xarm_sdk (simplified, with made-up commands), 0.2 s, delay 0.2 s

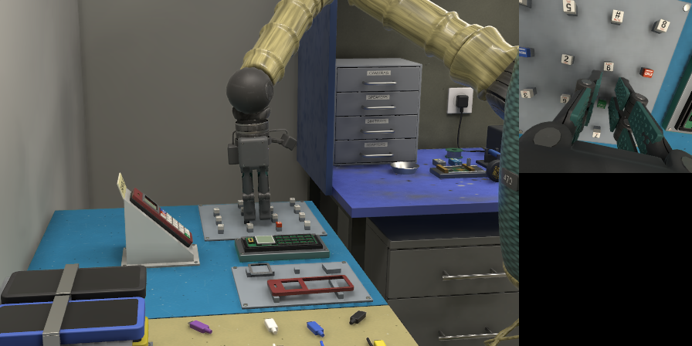R 611 -206 30, -6 1 -100, 10 100 0, 22. Camera 754 1124 440, -11 -96 -25, -99 11 0
arm.set_servo_cartesian([610.8, -206.3, 30.0, 179.9, -3.3, 174.5])
arm.set_gripper_position(166)

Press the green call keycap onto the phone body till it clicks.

arm.set_servo_cartesian([610.7, -205.8, 30.8, 179.9, -3.3, 174.5])
arm.set_gripper_position(45)
